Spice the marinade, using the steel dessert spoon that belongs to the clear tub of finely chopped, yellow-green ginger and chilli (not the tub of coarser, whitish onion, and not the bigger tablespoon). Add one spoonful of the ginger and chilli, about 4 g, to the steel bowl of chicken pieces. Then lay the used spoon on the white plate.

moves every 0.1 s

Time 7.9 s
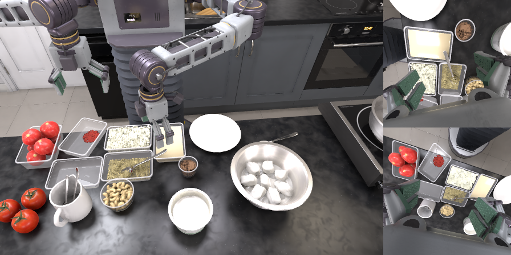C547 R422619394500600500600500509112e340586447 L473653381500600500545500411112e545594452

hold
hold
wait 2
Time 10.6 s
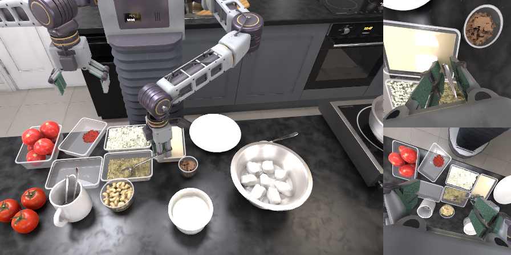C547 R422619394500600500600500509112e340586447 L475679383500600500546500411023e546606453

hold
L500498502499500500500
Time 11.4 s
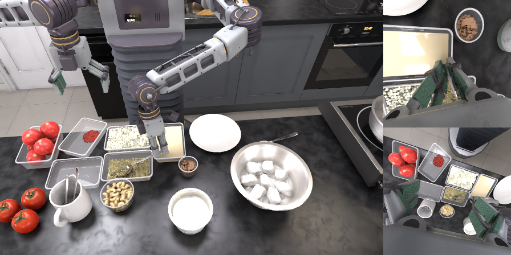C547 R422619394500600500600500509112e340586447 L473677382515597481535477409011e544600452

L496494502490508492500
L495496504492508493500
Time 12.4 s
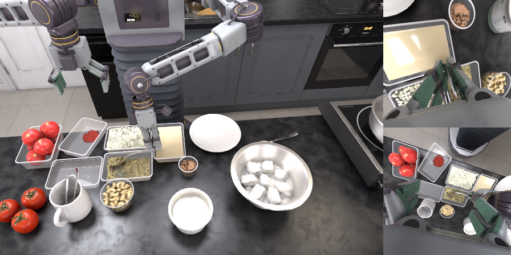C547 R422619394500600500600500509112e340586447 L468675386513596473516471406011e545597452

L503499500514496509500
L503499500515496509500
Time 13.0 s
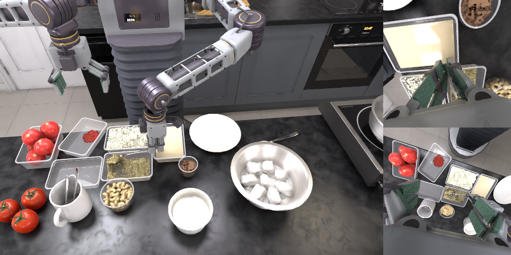C547 R422619394500600500600500509112e340586447 L470675385489599503527506404011e547604453

L508498498507497516500
L507497498503498516500
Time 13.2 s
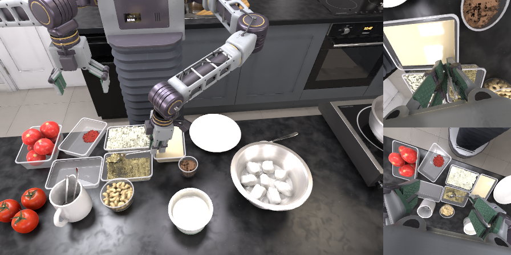C547 R422619394500600500600500509112e340586447 L471675384477597507528513405011e550607455

L507494498498498516500
L505493500494498515500
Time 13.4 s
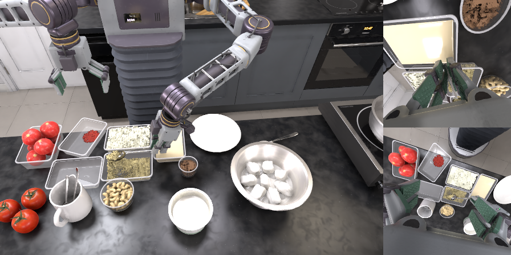C547 R422619394500600500600500509112e340586447 L473674383466594504528514405011e555610458

L504493501493498512500e520506513
L502495501495499508500
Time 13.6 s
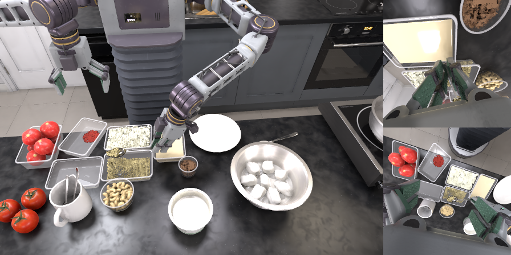C547 R422619394500600500600500509112e340586447 L473673383459591499528512405011e560611461

L501497500497499504500
L499498501499500502500
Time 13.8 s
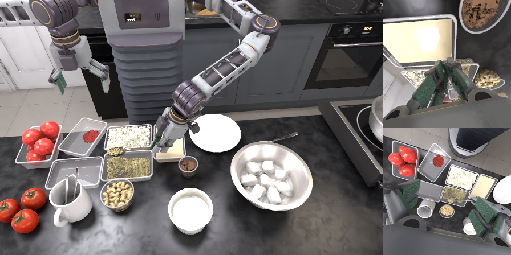C547 R422619394500600500600500509112e340586447 L473673383457590498528511405011e562611462

L500498501
hold
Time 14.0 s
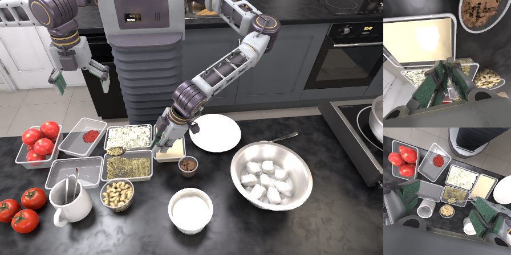C547 R422619394500600500600500509112e340586447 L473673383456590498528511405011e562612462

hold
hold
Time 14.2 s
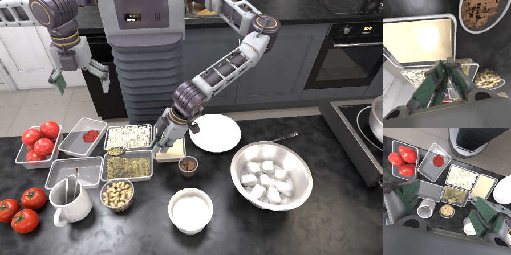C547 R422619394500600500600500509112e340586447 L473673383457590498528511405011e562612462

hold
L505495501500499500500
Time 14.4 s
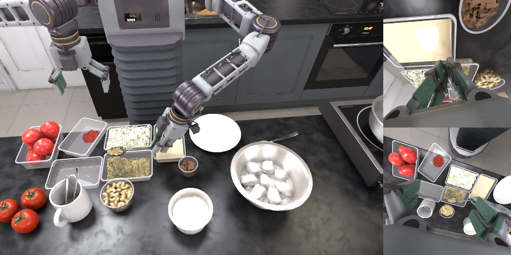C547 R422619394500600500600500509112e340586447 L473673383457590498528511405011e562612462

L512492500
L521487499500498500500
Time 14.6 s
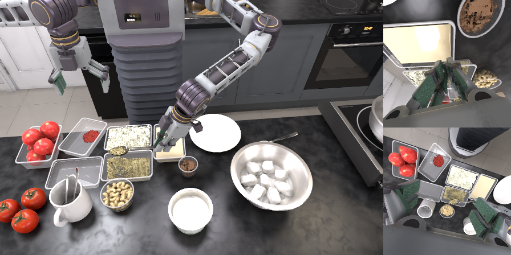C547 R422619394500600500600500509112e340586447 L477671383457590498529511405011e564611463

L528484499500497500500
L537481499500497500500
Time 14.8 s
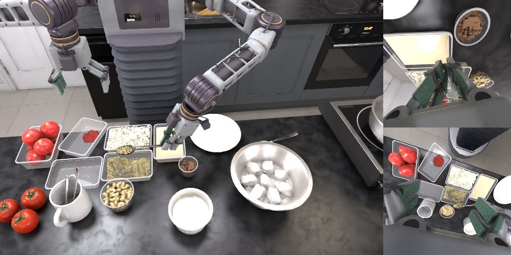C547 R422619394500600500600500509112e340586447 L483668382457590496531511406011e567610465

L543481499500496500500e518491514
L546482499500496500500
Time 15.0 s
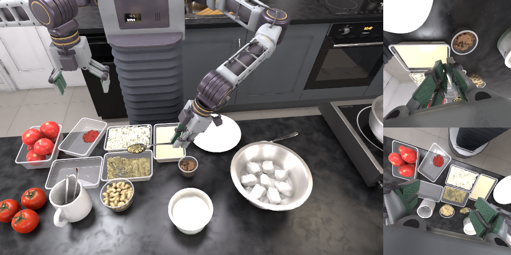C547 R422619394500600500600500509112e340586447 L493664382457590495534511407011e571608469

L547484498500496499500
L548488498501495499500
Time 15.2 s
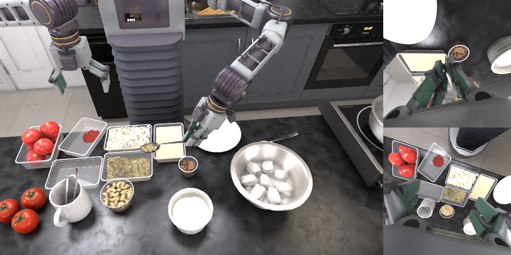C547 R422619394500600500600500509112e340586447 L503661381458590494537511408011e576607472

L548489498501495499500
L547491498501495499500e510495511
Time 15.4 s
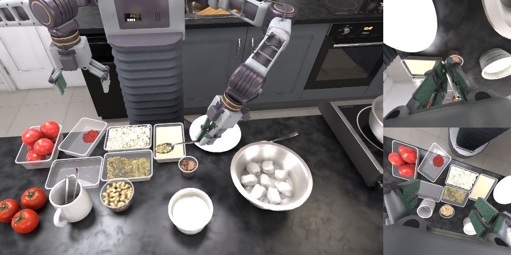C547 R422619394500600500600500509112e340586447 L514659380459591493541511409011e579606476

L547490498500495499500e509492509
L547490498500495499500
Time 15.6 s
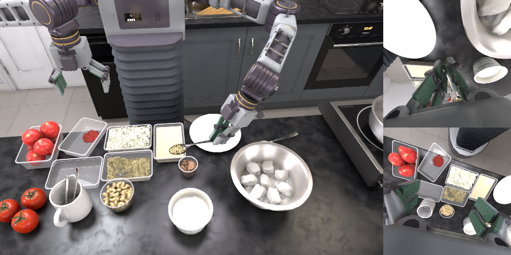C547 R423619394500600500600500509112e340586447 L524657379460591491544511411011e582604479

L548490498500495499500
L547491498501495499500
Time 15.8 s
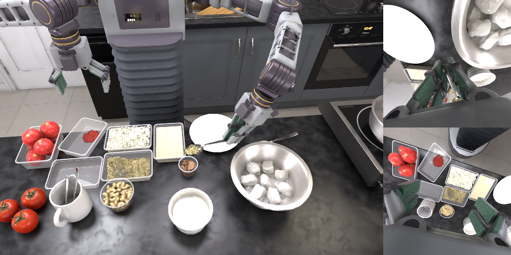C547 R423619394500600500600500509112e340586447 L535656378460591490548511413011e584603481

L546491497501495499500
L545492497501495498500
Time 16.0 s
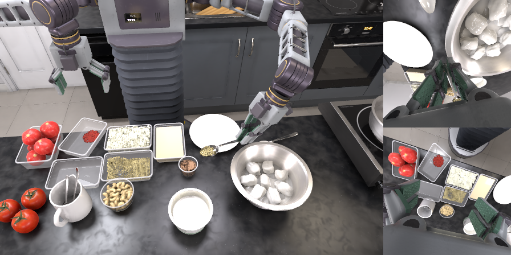C547 R423619394500600500600500509112e340586447 L545654377461592490551512415011e585603483

L544493498501496497500e499495497
L541494498502496496500e497493496
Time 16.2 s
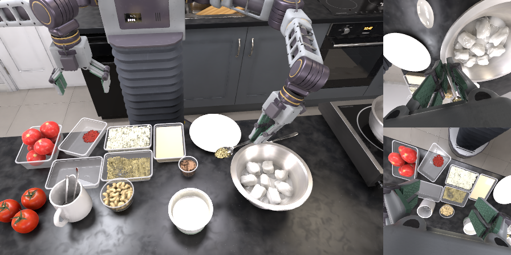C547 R423619394500600500600500509112e340586447 L555653377464593490553512416011e585602484

L539496498503496495500e494494491
L537498497503497495500
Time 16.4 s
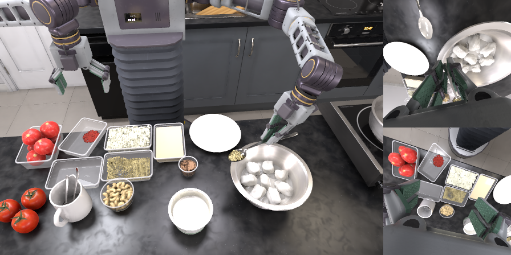C547 R423619394500600500600500509112e340586447 L563653376467594491556512418011e585601483

L534499497503497494500
L531500497504497494500
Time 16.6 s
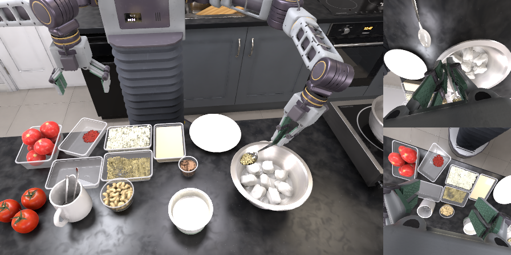C547 R423619394500600500600500509112e340586447 L571653375471596493558512420011e584600481

L527501497504498494500
L520502498503499494500
